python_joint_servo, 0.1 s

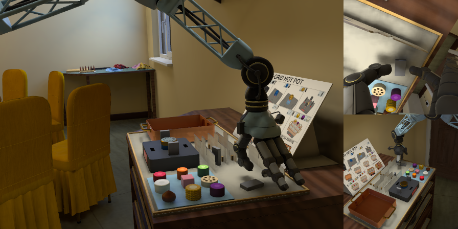R joints 9 65 -22 71 24 47 51, 828 -309 46, 0 -4 -100, 7 -100 4, 41, tips 0 -34 158, 30 119 162, 0 31 160, -30 123 159. Torso joints 587. Camera 254 -1009 424, 40 89 -23, 90 -42 -4
arm.servo_j([0.158, 1.137, -0.382, 1.246, 0.427, 0.824, 0.882])
arm.gripper.move(0.041)
arm.move_thumb(0.000, -0.034, 0.158)
arm.move_index(0.030, 0.119, 0.162)
arm.move_middle(0.000, 0.031, 0.160)
arm.move_ring(-0.030, 0.123, 0.159)
torso.move(0.587)

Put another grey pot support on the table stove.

arm.servo_j([0.160, 1.146, -0.379, 1.242, 0.429, 0.818, 0.882])
arm.move_thumb(0.000, -0.034, 0.157)
arm.move_index(0.030, 0.124, 0.156)
arm.move_ring(-0.030, 0.126, 0.156)
